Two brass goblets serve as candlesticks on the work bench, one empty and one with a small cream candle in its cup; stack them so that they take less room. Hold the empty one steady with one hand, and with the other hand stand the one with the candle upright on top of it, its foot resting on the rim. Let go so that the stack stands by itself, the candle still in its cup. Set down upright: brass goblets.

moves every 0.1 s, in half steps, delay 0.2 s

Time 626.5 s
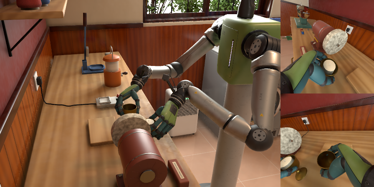C526 R494637492518569430403500474053t515513624i521579625m504582625r488575622l473577609e558627599 L515636459426567499499500600055t515489624i521419625m504419626r487424622l472410609e611629431

L498436508500522500500
L493424516500528500500e487464469
L487418523500532500500e477462473
L483418531500532500500e469468483
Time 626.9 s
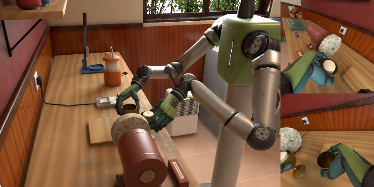C526 R494637492518569430403500474053t515513624i521579625m504582625r488575622l473577609e558627599 L514626461426567509512500599055t515489624i521420625m504419626r487425622l472410609e611626428

L480420537500532502500e462472490
L474428543500532500500
L468434551500534500500
L461444556500534500500
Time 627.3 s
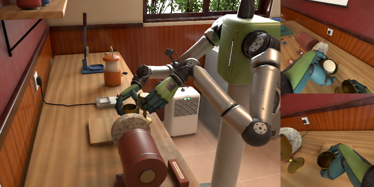C526 R494637492518569430403500474053t515513624i521579625m504582625r488575622l473577609e558627599 L510609469430567526535500594055t515489624i521420625m504419626r487425622l472410609e604619424

L457456560500532502500
L455474562500530502500e453490522
L457490556502528500500
L464506542502522500500
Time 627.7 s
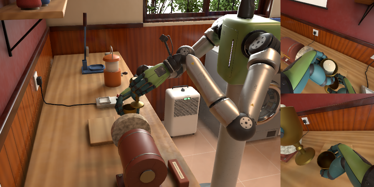C526 R494637492518569430403500474053t515512624i521579625m504582625r488575622l473577609e558627599 L502598482439567542557500582055t515489624i521420625m504419626r487425622l472410609e592616428

Rt501515498i499492499 L473516529500516500500
L485516515500512500500
L494512506
L498508502500502502500
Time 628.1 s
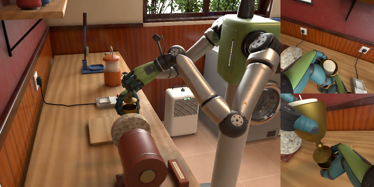C526 R494637492518569430403500474052t515513624i521579625m504582625r488575622l473577609e558627599 L495600491447567551569500572055t515489624i521420625m504419626r487425622l472410609e586616432

hold
hold
hold
L500504498
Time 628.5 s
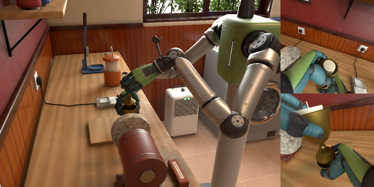C526 R494637492518569430403500474052t515513624i521579625m504582625r488575622l473577610e558627599 L494601492447567552570500571055t515489624i521420625m504419626r487425622l472410609e587616432

L500510498
L500516498
L500520498
L498520498
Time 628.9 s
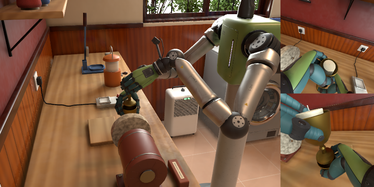C526 R494637492518569430403500474052t515513624i521579625m504582625r488575622l473577610e558627599 L494603491447567552570500571055t515489624i521420625m504419626r487425622l472410609e588617431

L500516500
L500514500
L500508500
L500506500
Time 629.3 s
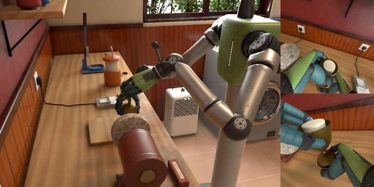C526 R494637492518569430403500474052t515513624i521579625m504582625r488575622l473577609e558627599 L494607491447567552570500571055t515489624i521420625m504419626r487425622l472410609e590619431

L500506500
Lt499485498i499508499r500502500
L500506500500500498500
hold
hold
